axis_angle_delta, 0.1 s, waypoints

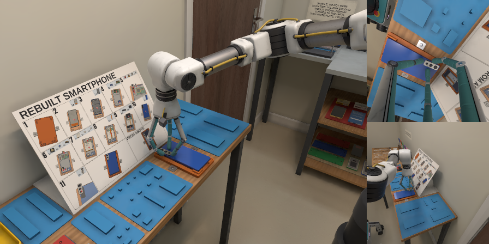R 571 -72 30, 1 -3 -100, 100 -5 1, 26, tips 0 -19 200, 17 9 199, -17 9 199. Base. Camera 149 524 612, 44 -72 -54, -85 -53 1

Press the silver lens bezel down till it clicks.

position: 0.0 0.0 1.2; rotation: 0.81 -0.58 0.09 0.1; gripper: 2.7; thumb: 0.0 0.0 0.0; index: 0.1 0.1 0.0; middle: 0.1 0.0 0.0
base: 0.0 0.0 0.0
